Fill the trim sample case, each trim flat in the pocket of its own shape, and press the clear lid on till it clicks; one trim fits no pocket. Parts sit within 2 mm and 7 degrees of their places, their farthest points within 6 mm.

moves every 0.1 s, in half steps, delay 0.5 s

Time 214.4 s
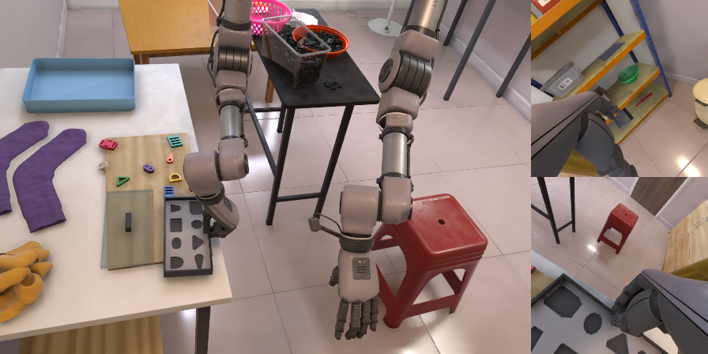C544 R493718425464593494592537516000t515540624i521554625m505554625r488543555l472540551e498642496 L562699366500600500493500600096t515512623i526395624m505394625r484394622l460398603e592620460

Rt501500500i500499500m500499500
Rt500499500i500501500m500501500
hold
Rt500500499i500501500m500502500
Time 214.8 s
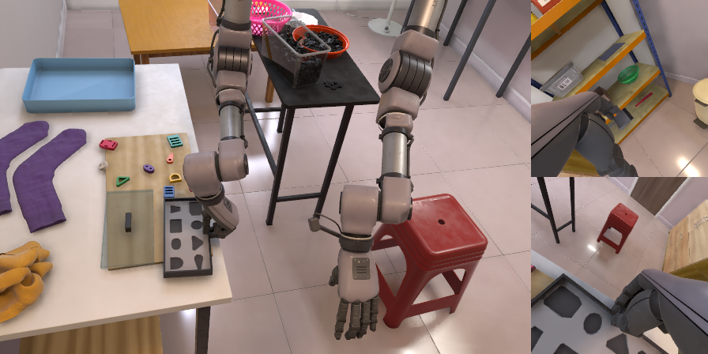C544 R493718425464593493592537516000t514539624i521554625m505554625r488543555l472540551e498642496 L562699366500600500493500600096t515512623i526395624m505394625r484394622l460398603e592620460

Ri500502500m500502500
Rt500496500i501506500m500505500r500500501
Rt500494500i501508500m500505500r500498505l500499504
Rt500493500i500505500r500497506l501497505
Rr500497507l501498506
Rt500499500m500501500r500499505l500499505
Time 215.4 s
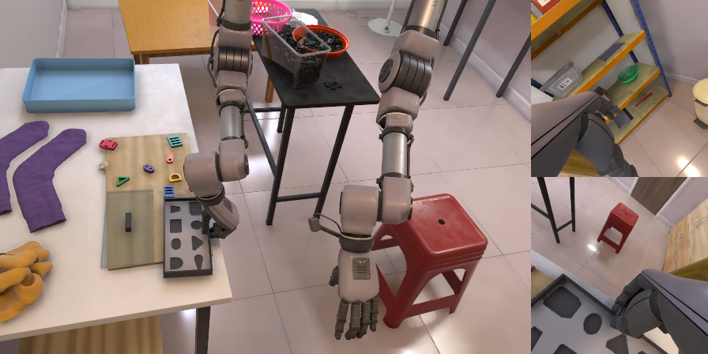C544 R493718425463593493591537516004t515537624i521556625m505556625r488543555l472540551e498643496 L562699366500600500493500600096t515512623i526395624m505394625r484394622l460398603e592620460

Rr500500504
Rt501502500l500500502
hold
Rr500500501
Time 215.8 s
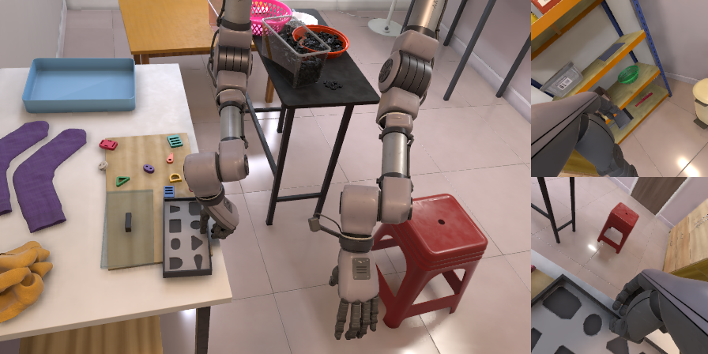C544 R493718425463593494591537516016t515531624i522562625m505561625r489540561l473538555e498643496 L562699366500600500493500600096t515512623i526395624m505394625r484394622l460398603e592620460

R500492500t500496500i500505500m500505500
R500478500t500492500i501508500m500509500
R494464517503494495500t500489500i501510500m500511500
R480454548508486488500t500492500
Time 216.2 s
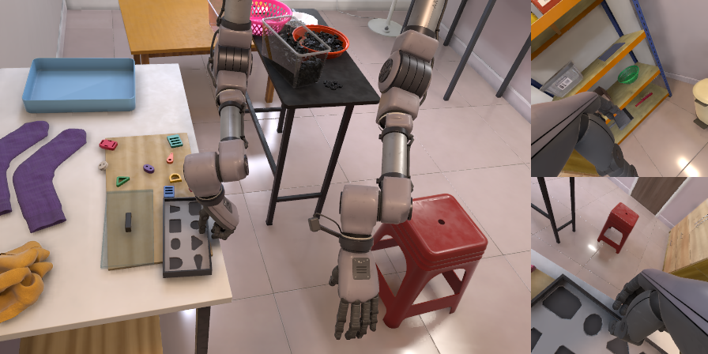C544 R493718425463593494591537516016t515531624i522562625m505562625r489540565l473538559e498643496 L562699366500600500493500600096t515512623i526395624m505394625r484394622l460398603e592620460

R465460581512476479500
R457480608515468472500
R453496621515462467500
R451504625514462465500
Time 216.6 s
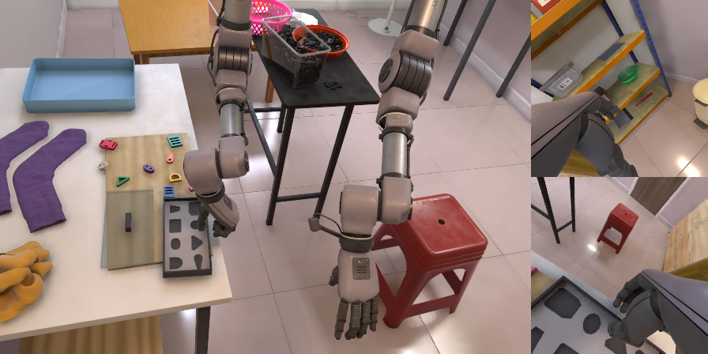C544 R492712427466594493592535519033t515523624i523571625m505571625r489540566l473538559e497643499 L562699366500600500493500600096t515512623i526395624m505394625r484394622l460398603e592620460

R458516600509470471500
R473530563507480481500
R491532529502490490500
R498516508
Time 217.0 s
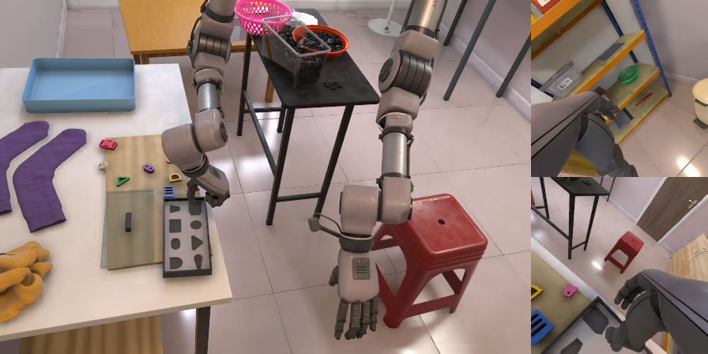C544 R485708448484599496590516541038t515520624i523573625m505574625r489540566l473538559e478640514 L562699366500600500493500600096t515512623i526395624m505394625r484394622l460398603e592620460

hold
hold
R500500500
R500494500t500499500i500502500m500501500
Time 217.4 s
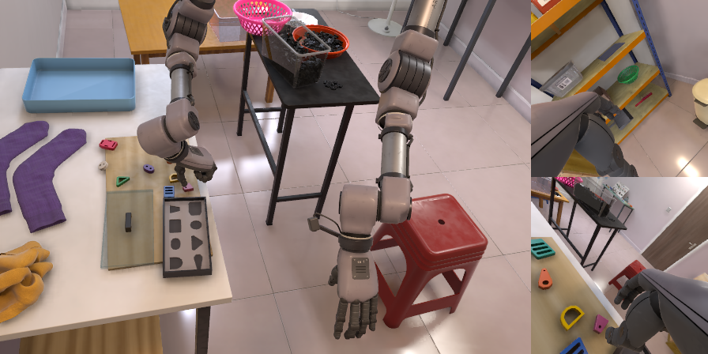C544 R479714463500600499583500556038t515520624i523573625m505574625r489540566l473538559e468635520 L562699366500600500493500600096t515512623i526395624m505394625r484394622l460398603e592620460

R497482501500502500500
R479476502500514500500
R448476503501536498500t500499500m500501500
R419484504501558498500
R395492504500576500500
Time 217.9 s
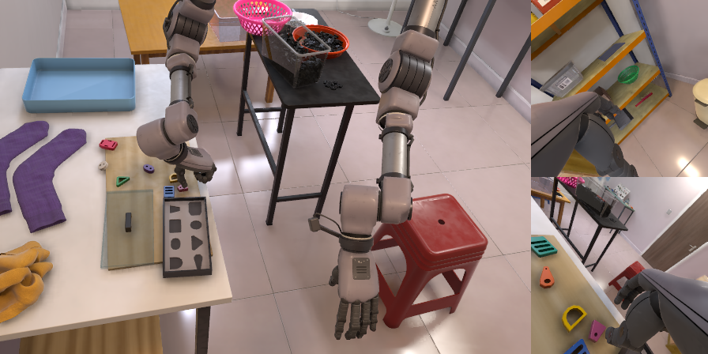C544 R479714463500600499583500555038t515520624i523573625m505574625r489540566l473538559e468635520 L562699366500600500493500600096t515512623i526395624m505394625r484394622l460398603e592620460

R385498506500586500500
R383498506498588499500
R381502505498588499500
R384508504500584500500
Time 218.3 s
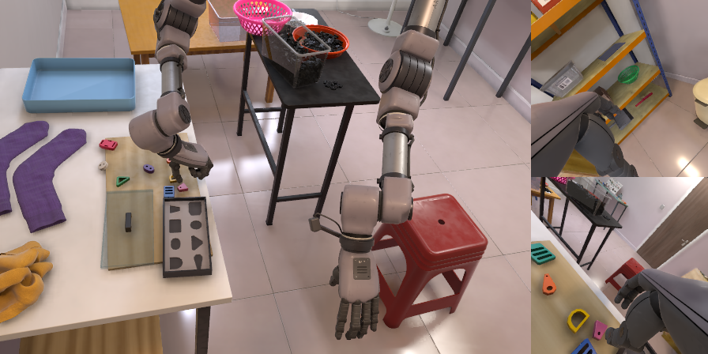C544 R469709464500600500594500533041t515519624i523575625m505575625r489540566l473538559e451625524 L562699366500600500493500600096t515512623i526395624m505394625r484394622l460398603e592620460

R404518502499568502500
R444532503499540502500
R481532502498516499500
R497518501
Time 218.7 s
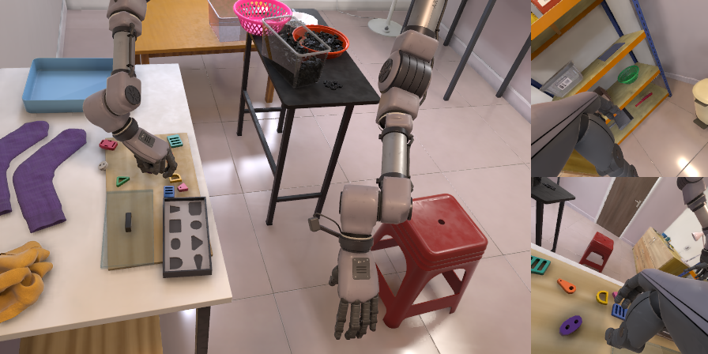C544 R447708465500600500597500477041t515519624i523575625m505575625r489540566l473538559e431604525 L562699366500600500493500600096t515512623i526395624m505394625r484394622l460398603e592620460

hold
hold
hold
R498510499
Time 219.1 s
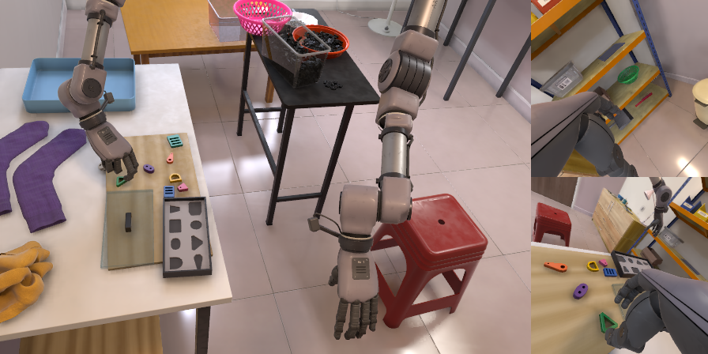C544 R431713465501600500580500440041t515519624i523575625m505575625r489540566l473538559e431604524 L562699366500600500493500600096t515512623i526395624m505394625r484394622l460398603e592620460

R497520501
R500522500
R502518501
R500514500501498503500
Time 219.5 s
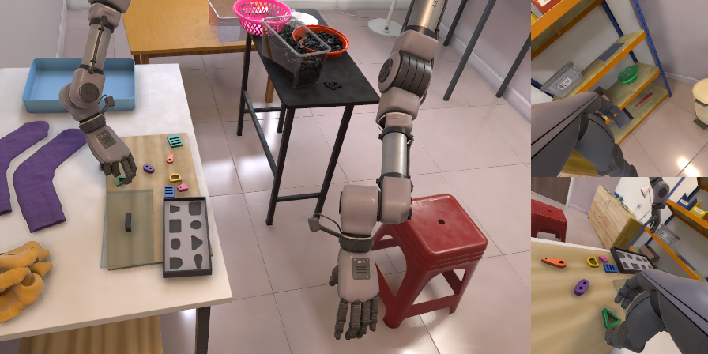C544 R431715466501600500579499439041t515519624i523575625m505575625r489540566l473538559e432604524 L562699366500600500493500600096t515512623i526395624m505394625r484394622l460398603e592620460

R500512500
R500508500500500500500
Ri500500501
Ri500501501
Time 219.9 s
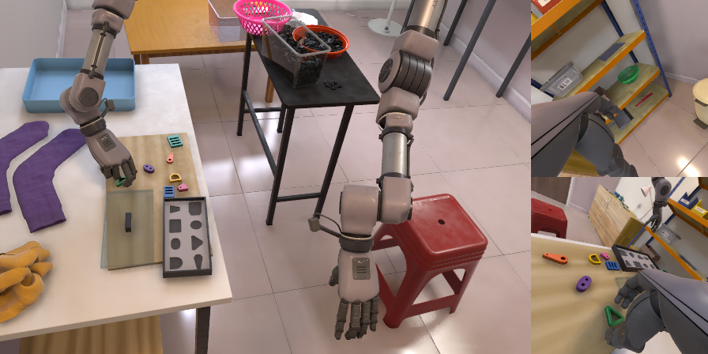C544 R430719466501600500579499439041t515519624i523575625m505575625r489540566l473538559e435609523 L562699366500600500493500600096t515512623i526395624m505394625r484394622l460398603e592620460

Rt500505500i500499500m500498500r500500499l500500499
Rt500509499i500497500m500497500r500500497l500500497
Rt500507500
R504504502i500497500r500500497
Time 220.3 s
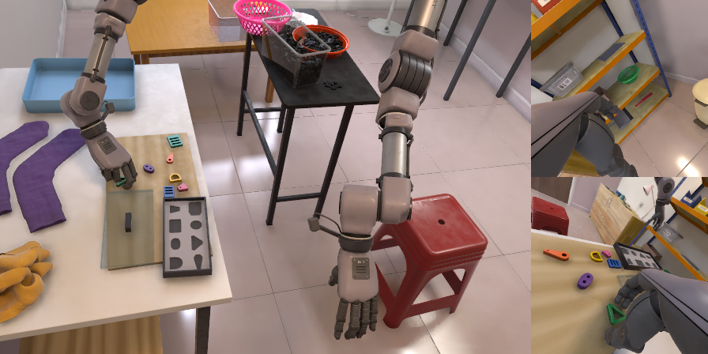C544 R430719465500600500580500439041t516519624i523575625m505575625r489540566l473538559e435610523 L562699366500600500493500600096t515512623i526395624m505394625r484394622l460398603e592620460

R502500501i500497500m500499500r500500497l500500498
R502500501i500497500m500498500
Rr500501498l500501498
Rt500503500i500498500m500498500
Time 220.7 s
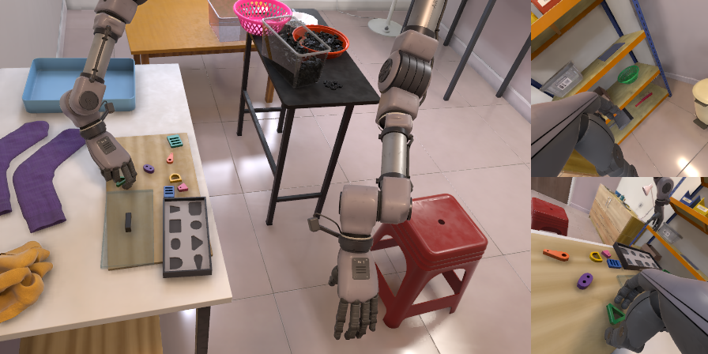C544 R430719465500600500580500439038t516521624i523575625m505573625r489540564l473538557e435610523 L562699366500600500493500600096t515512623i526395624m505394625r484394622l460398603e592620460

Ri500498500l500501500
Rm500498500
Rt500502500i500498500
Rt500502499m500498500r500500501
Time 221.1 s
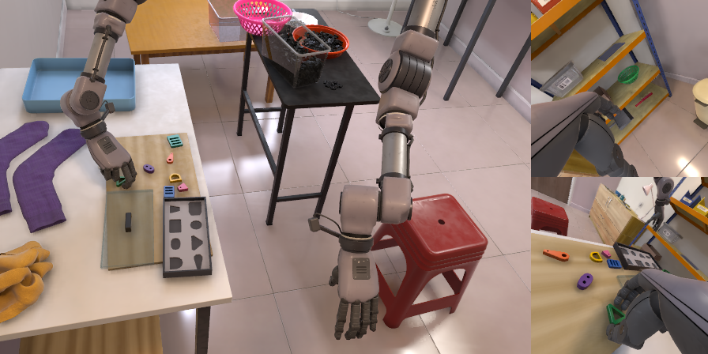C544 R430719466500600500580500439029t516526624i523570625m505570625r488541560l473539554e435610523 L562699366500600500493500600096t515512623i526395624m505394625r484394622l460398603e592620460

Rt500502499i500498500
Rt500502500l500500501
Rm500499500
hold
Rt500502500i500499500m500498500
Ri500498500
hold
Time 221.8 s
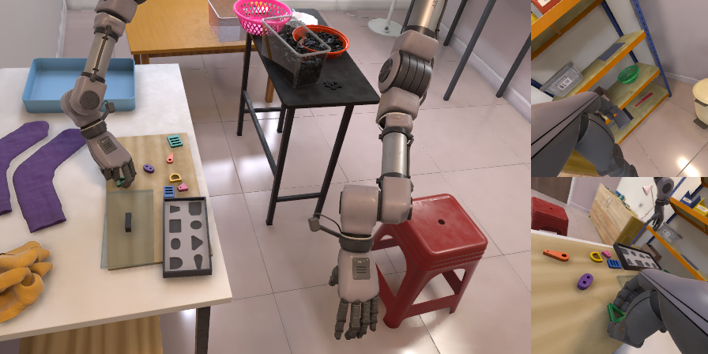C544 R431719466500600500580500439025t516528624i522568625m505568625r489541561l473539555e435610523 L562699366500600500493500600096t515512623i526395624m505394625r484394622l460398603e592620460

Rt500503500m500498500
hold
R500498500t500503499i500498499
R500486500
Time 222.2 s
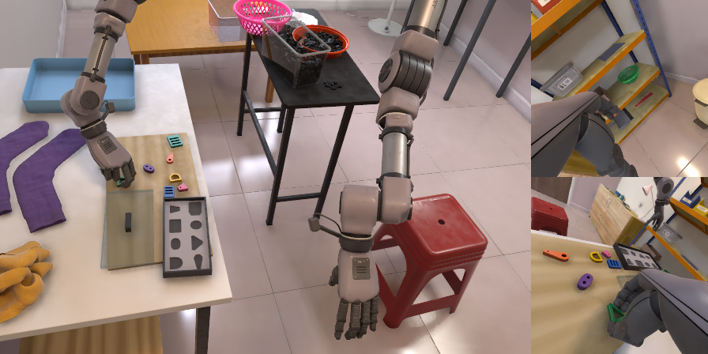C544 R431719466500600500580500439023t516529624i522567625m505567625r489541561l473539556e435610523 L562699366500600500493500600096t515512623i526395624m505394625r484394622l460398603e592620460

R502472496500504500500
R515456483501522498500
R534448469502542496500
R542466466502548496500
R542488466502548496500
R543500465500548496500
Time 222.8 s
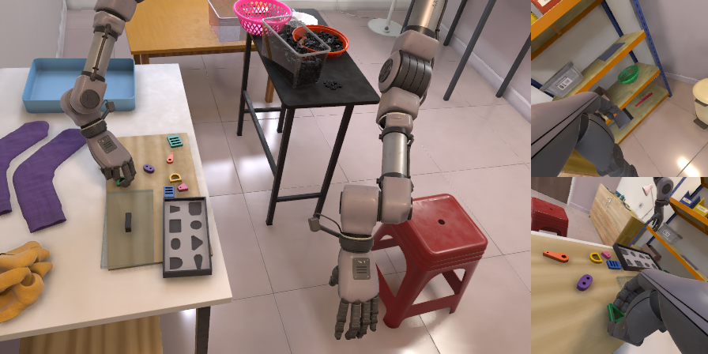C544 R431717465500600500579500439023t516529624i522567625m505566625r489541561l473539556e433606524 L562699366500600500493500600096t515512623i526395624m505394625r484394622l460398603e592620460

R541502464499548497500
R541500464501548498500
R544500461503552497500
R543502458503554497500
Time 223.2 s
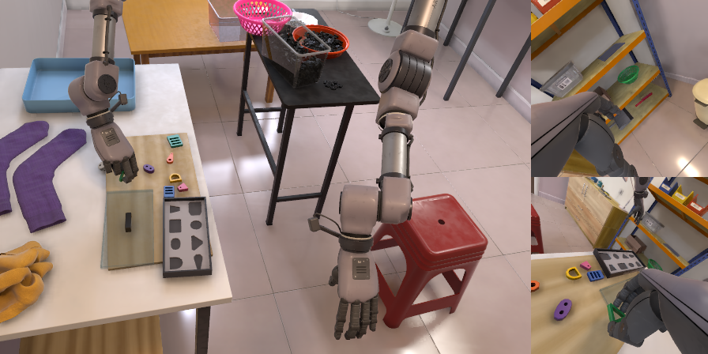C544 R438709458502600502555500416023t515529624i522567625m505566625r489541561l473539556e430600530 L562699366500600500493500600096t515512623i526395624m505394625r484394622l460398603e592620460

R543504458503554499500
R556504451505568498500
R572502434508590497500
R583502424511602496500
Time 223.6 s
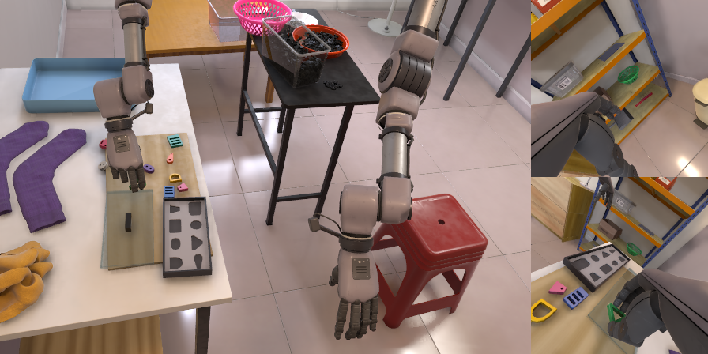C544 R448708450506600502520501402023t515529624i522567625m505566625r489541561l473539556e443613539 L562699366500600500493500600096t515512623i526395624m505394625r484394622l460398603e592620460

R587502421513606495500
R587502421515606496500
R587502421517604497500
R571510436514582498500
